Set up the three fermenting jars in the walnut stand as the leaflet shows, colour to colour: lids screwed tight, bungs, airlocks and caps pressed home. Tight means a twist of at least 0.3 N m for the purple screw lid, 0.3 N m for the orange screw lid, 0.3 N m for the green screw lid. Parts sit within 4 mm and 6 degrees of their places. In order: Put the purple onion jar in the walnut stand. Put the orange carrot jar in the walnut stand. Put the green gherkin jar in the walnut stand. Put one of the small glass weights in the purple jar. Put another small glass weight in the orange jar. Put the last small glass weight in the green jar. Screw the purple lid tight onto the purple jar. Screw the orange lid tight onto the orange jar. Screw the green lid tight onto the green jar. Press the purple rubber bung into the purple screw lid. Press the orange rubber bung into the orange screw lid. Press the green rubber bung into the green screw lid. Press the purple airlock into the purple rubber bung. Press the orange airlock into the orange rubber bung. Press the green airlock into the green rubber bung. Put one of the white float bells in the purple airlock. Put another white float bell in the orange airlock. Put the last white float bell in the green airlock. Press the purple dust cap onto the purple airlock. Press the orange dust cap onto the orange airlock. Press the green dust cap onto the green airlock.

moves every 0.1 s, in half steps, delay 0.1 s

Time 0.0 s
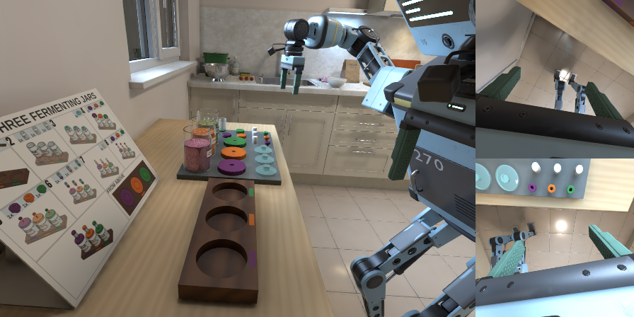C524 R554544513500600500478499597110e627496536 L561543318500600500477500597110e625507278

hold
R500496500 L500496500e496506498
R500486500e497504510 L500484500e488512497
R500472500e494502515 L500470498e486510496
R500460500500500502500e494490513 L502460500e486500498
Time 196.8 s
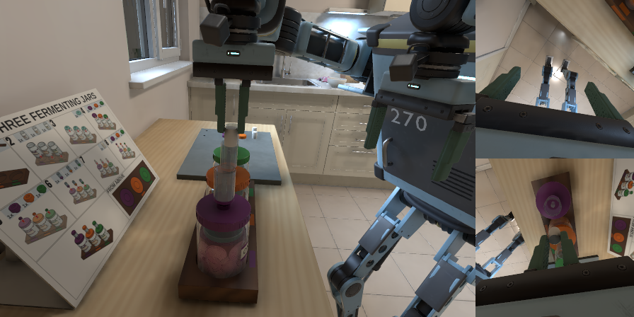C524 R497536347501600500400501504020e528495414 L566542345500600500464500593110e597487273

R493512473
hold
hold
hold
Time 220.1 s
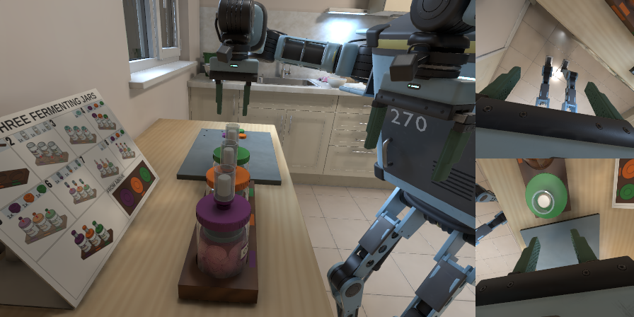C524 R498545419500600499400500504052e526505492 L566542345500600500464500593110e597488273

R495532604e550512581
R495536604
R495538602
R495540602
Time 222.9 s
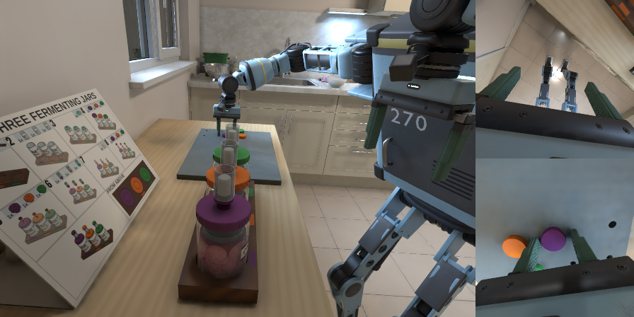C524 R494595518500600500400500504052e565513530 L566542345500600500464500593110e597487273

R500498500500500500460
R500500500500500500460
R500500500500500500460
R500500500500500500460
hold
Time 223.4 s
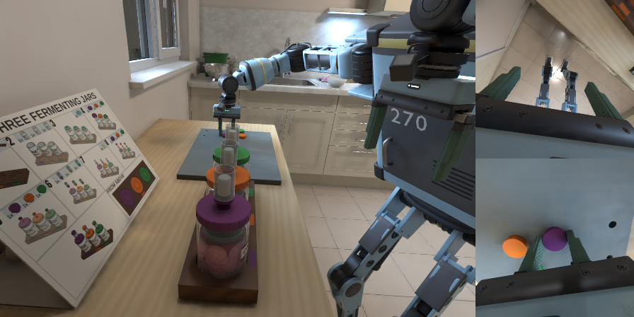C524 R494595518500600500400500504040e565513530 L566542345500600500464500593110e597487273

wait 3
R500476500
R501448496
R502424484
R502410472
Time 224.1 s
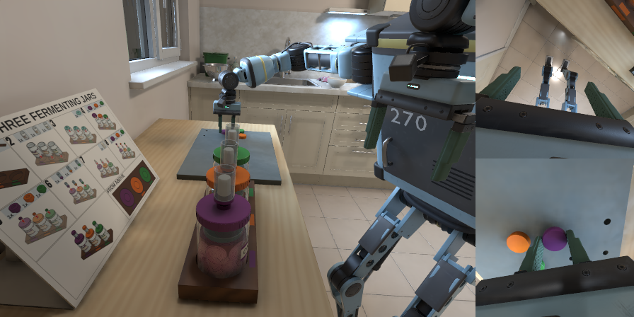C524 R494587517500600500400500505040e567511531 L566542345500600500464500593110e597487273

R500408456
R500414439
R501426426
R502434418
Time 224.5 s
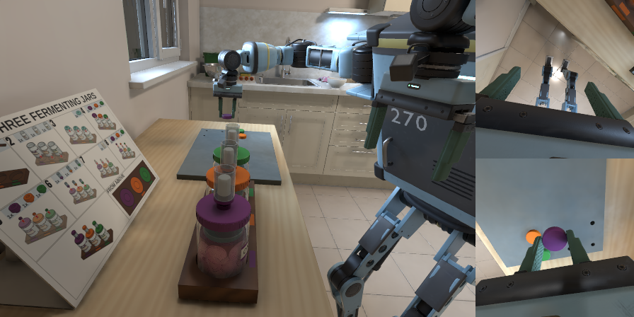C524 R494568505499600500400499505040e566510530 L566542345500600500464500593110e597487273

R501442411
R502450405
R502458402
R500462401
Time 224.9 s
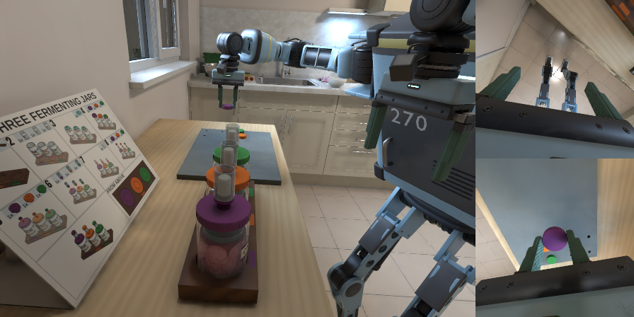C524 R495556485500600500400500505040e557511525 L566542345500600500464500593110e597487273

R501466399e444496465
R503470398
R501472395
R501480395
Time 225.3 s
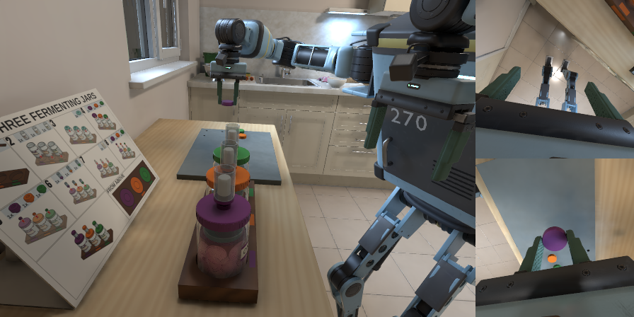C524 R495548463500600500400500505040e544511516 L566542345500600500464500593110e597487273

R501482395
R501482395
R501484393e445490428
R501488393e449488425
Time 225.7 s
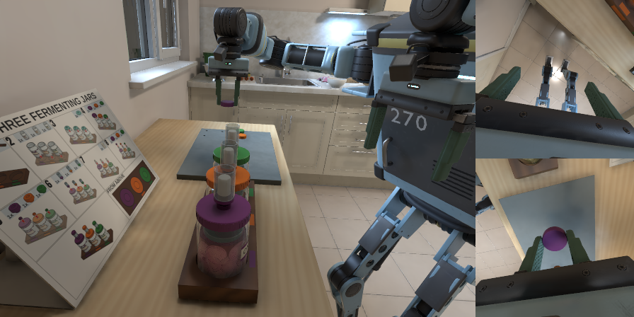C524 R495544439500600500400500504040e531510501 L566542345500600500464500593110e597487273

R501490393e453490422
R501490393e458482416
R501492393e465470413
R501494393
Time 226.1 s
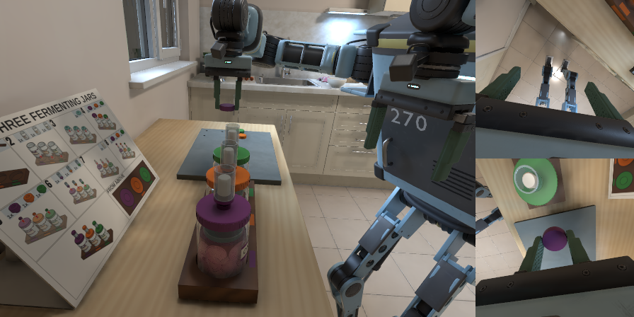C524 R495542415501600500400501504040e521505482 L566542345500600500464500593110e597487273

R501496393
R501498393
R501498393
R501500393e493488398
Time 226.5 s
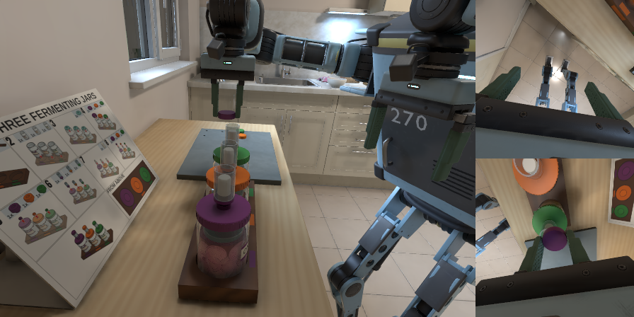C524 R495541392501600500400501505040e517504460 L566542345500600500464500593110e597487273

R502500391e501486397
R502500391e509490398
R501502393
R501506395
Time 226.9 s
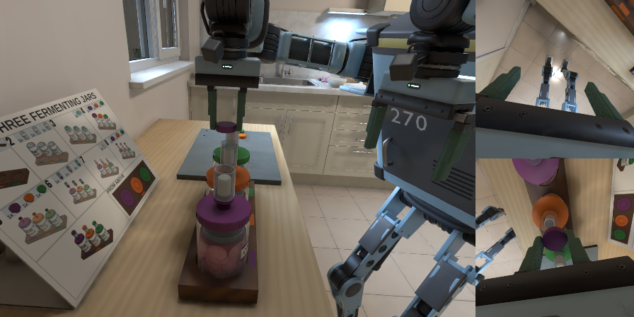C524 R496541368501600500400501505040e518501436 L566542345500600500464500593110e597487273

R501506399
R500506407
R500504423
R499504441
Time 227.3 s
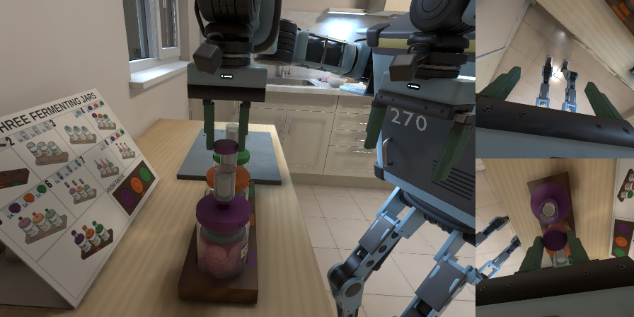C524 R496543346501600500400501505040e527501414 L566542345500600500464500593110e597487273

R498502467
hold
hold
hold
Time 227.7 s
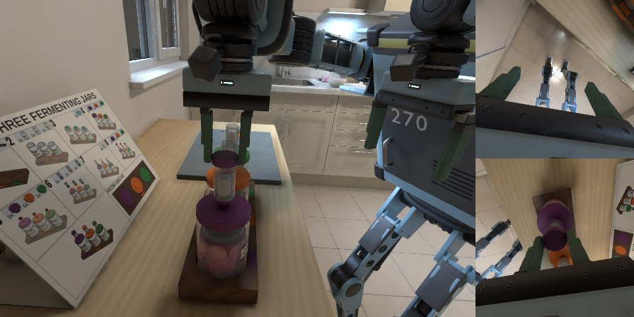C524 R496543340500600500400500505040e530500408 L566542345500600500464500593110e597487273

R501508504
R503514506
R501512506
R500508502
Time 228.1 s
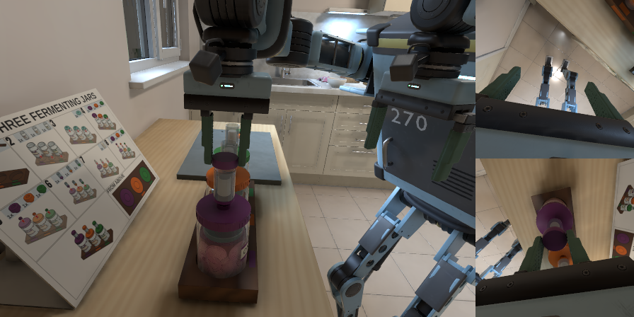C524 R496545341500600500400500504040e528502410 L566542345500600500464500593110e597487273

hold
hold
R500500500
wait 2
R500502500
R500504500
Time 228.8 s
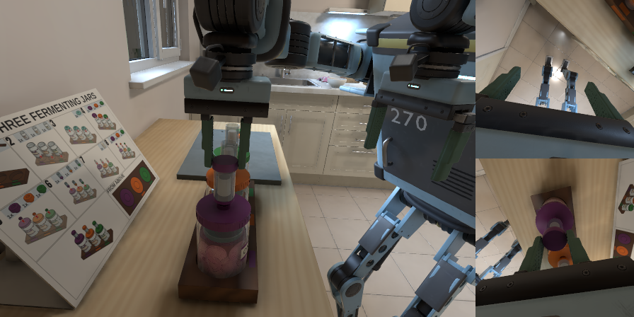C524 R496546342500600500400500504040e528502410 L566542345500600500464500593110e597487273

R500508500
R500510500
R500508502
hold
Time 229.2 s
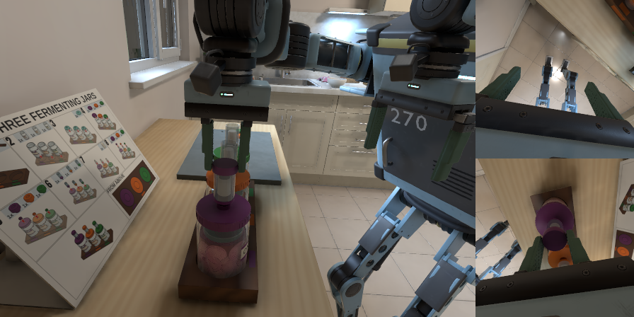C524 R496547342500600500400500504040e528503411 L566542345500600500464500593110e597487273

R500500500
hold
R500502500
R500508500
R500514500
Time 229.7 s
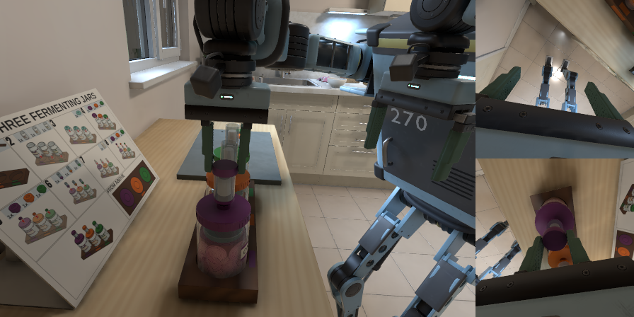C524 R496548342500600500400500504040e528504411 L566542345500600500464500593110e597487273

R500516500
R500522500e498504502
hold
hold
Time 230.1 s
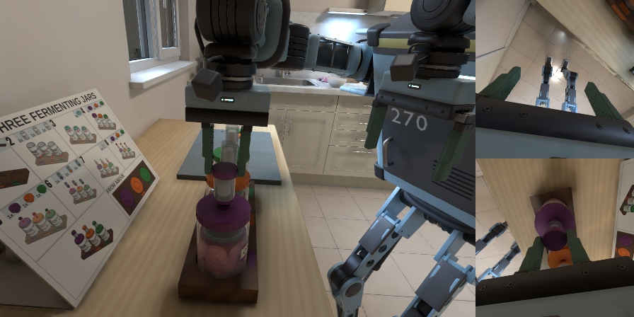C524 R496549342499600499400499505040e528503411 L567542345500600500464500593110e597487273

hold
R500514502
R500508502
R500502500
R500498500
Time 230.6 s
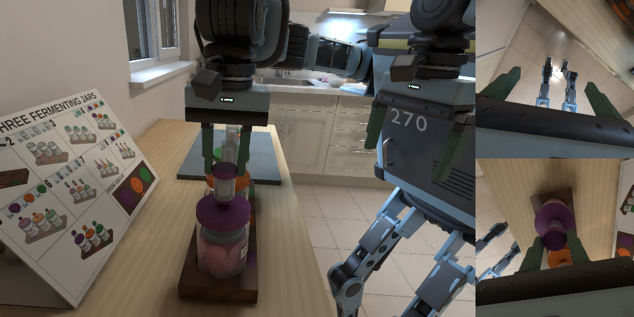C524 R496549342500600499400500505040e528503411 L566542345500600500464500593110e597488273

hold
hold
R500498502500500500513
hold
hold
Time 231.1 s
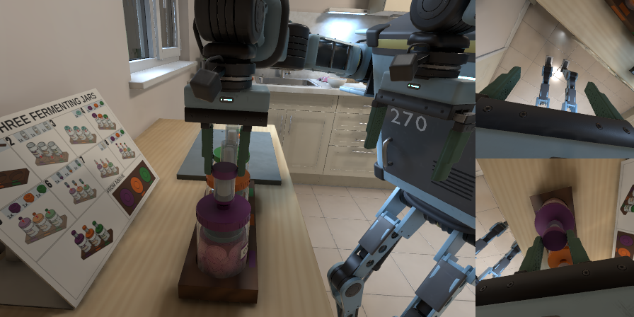C524 R496548342500600500400500505049e528503411 L566542345500600500464500593110e597487273

hold
R502492500
R502476502
R502466514
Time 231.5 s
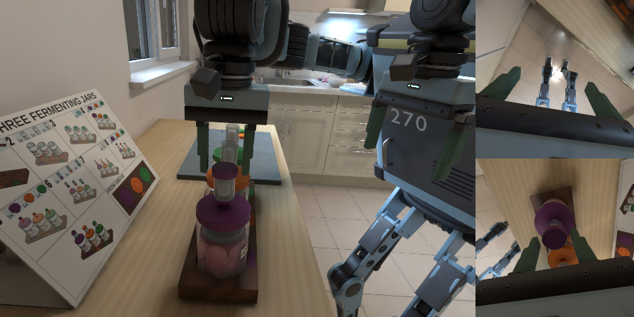C524 R496547342500600500400500504053e528502411 L566542345500600500464500593110e597487273

R503468537
R504474565
R505482589
R507490602e464500612
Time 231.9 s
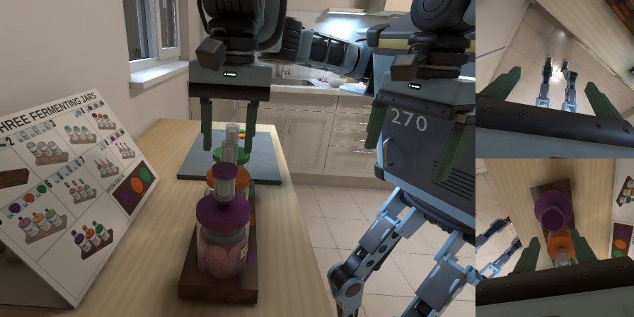C524 R497540352500600499400500504053e521500426 L566542345500600500464500593110e597487273

R509496604e472502609
R509500606e480506606
R509506606e488512607
R509508606e497514606
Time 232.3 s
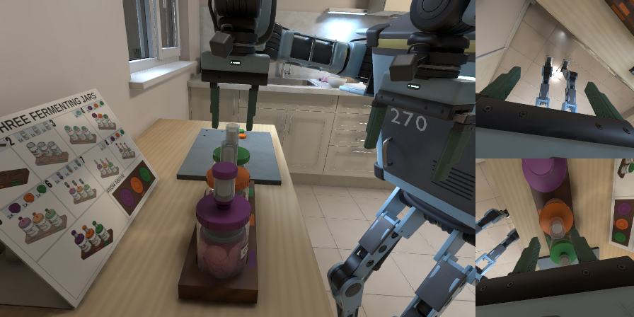C524 R499539378500600499400500504053e516501451 L566542345500600500464500593110e597487273

R509512606e503514601
R507514606e511514602
R507518604e518516599
R507518604e524512596
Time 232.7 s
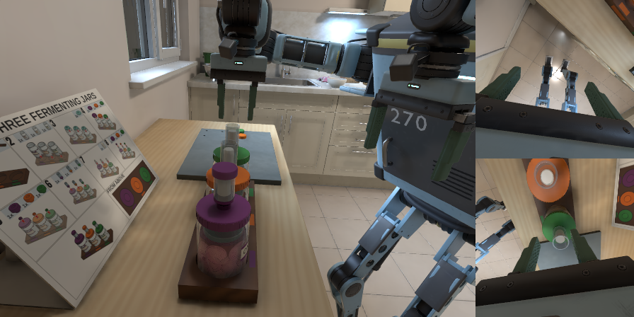C524 R501542398500600499400500505053e519505474 L566542345500600500464500593110e597487273

R509520604
R509522604
R507524602
R508528600
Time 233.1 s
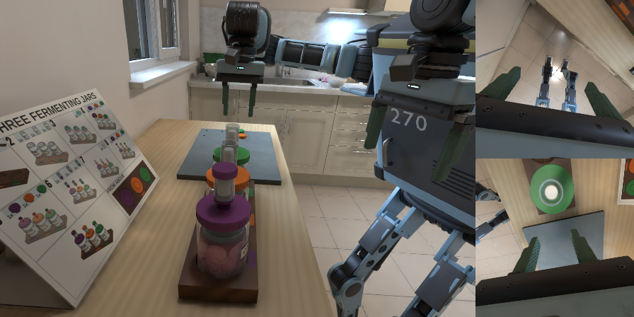C524 R503546421500600499400500504053e527508495 L566542345500600500464500593110e597487273

R508528600
R508528600
R508530600
R508534600
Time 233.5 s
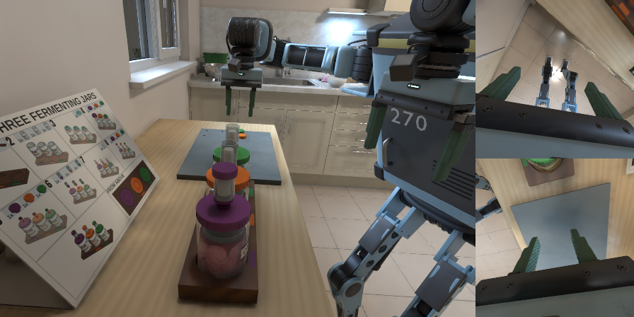C524 R504552443500600499400500504053e541511513 L566542345500600500464500593110e597487273

R508534598
R506536596
R506538596
R508540596
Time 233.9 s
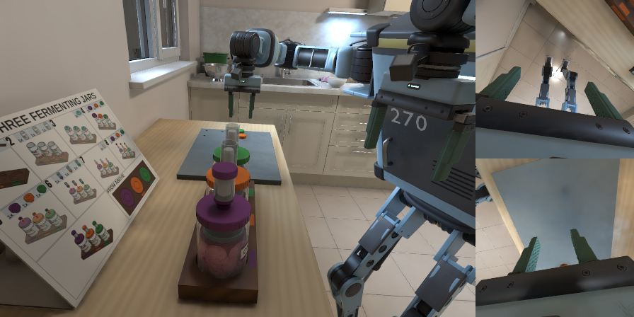C524 R506561468500600500400500504053e557512525 L566542345500600500464500593110e597487273

R508542596
R506544594
R507546592e555496525
R507548592
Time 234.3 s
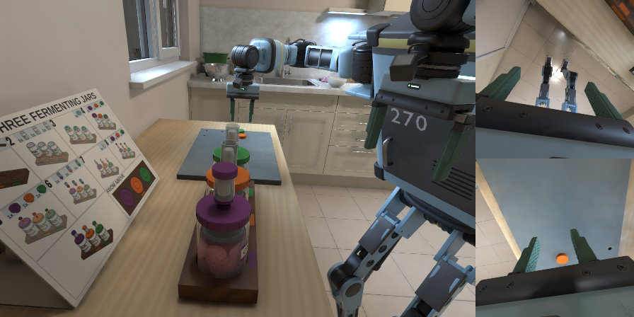C524 R508570486500600500400500504053e571510532 L566542345500600500464500593110e597487273

R505548591
R507548588
R506546579
R503542569
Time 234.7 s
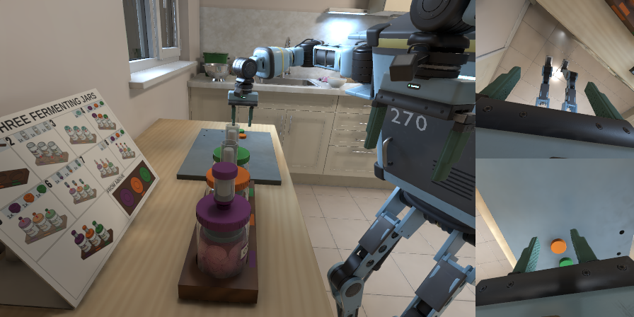C524 R510580506500600500400500504053e579508535 L566542345500600500464500593110e597487273

R503536557
R503524539
R502512516
hold
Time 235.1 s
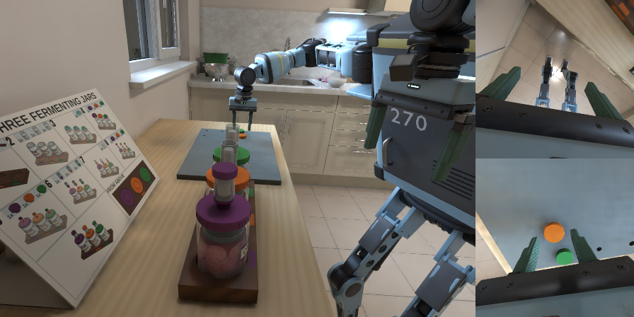C524 R510587517500600500400500504053e581508535 L566542345500600500464500593110e597487273

hold
R500498500
R500508500
R500524500
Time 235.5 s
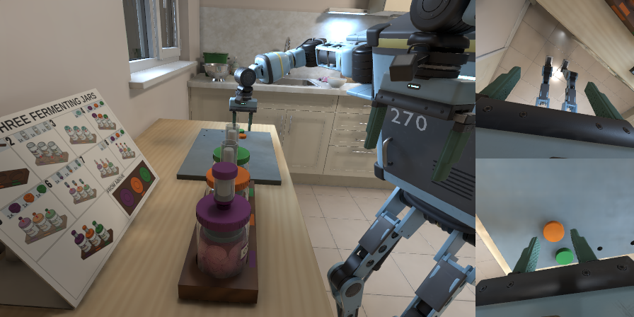C524 R510587517500600500400500504053e581508535 L566542345500600500464500593110e597487273

R500534500
R500534500e494510499
R502526500
hold
